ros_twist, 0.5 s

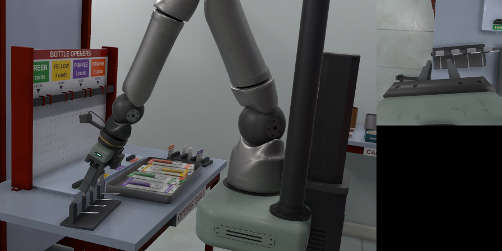R 434 152 892, 42 6 -91, 15 -99 0, 38. Base. Camera -152 1119 1279, 32 -93 -19, -94 -34 7

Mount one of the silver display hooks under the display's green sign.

twist: {linear: {x: 0.033, y: 0.002, z: -0.052}, angular: {x: -0.01, y: 0.01, z: -0.03}}
gripper: {position: 0.038}
cmd_vel: {linear: {x: 0.000, y: 0.000}, angular: {z: 0.000}}
